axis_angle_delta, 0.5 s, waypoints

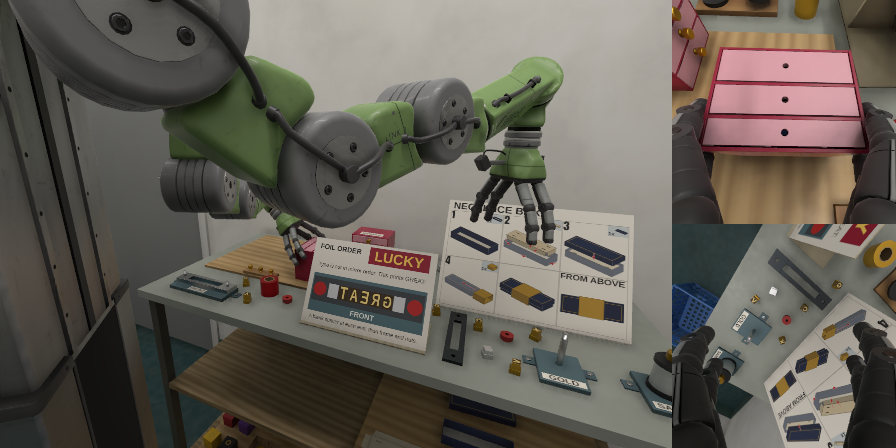R 635 36 279, 0 0 -100, 0 100 0, 126, tips 18 -74 147, 18 74 147, -18 74 147, -18 -74 147. L 337 491 85, 54 -46 -70, -65 -76 0, 126, tips 18 77 145, 18 -76 145, -18 -76 145, -18 77 145. Base. Camera 142 -448 456, 27 92 -28, 96 -28 1

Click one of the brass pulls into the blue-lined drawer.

right position: 0.0 0.0 0.0; rotation: 0.00 -1.00 -0.04 0.1
left position: -1.4 2.1 2.8; rotation: 0.64 0.77 0.01 5.1; thumb: 0.0 0.8 -0.5; index: 0.0 -0.8 -0.4; middle: 0.0 -0.9 -0.5; ring: 0.0 0.8 -0.5
base: 0.0 0.0 0.0
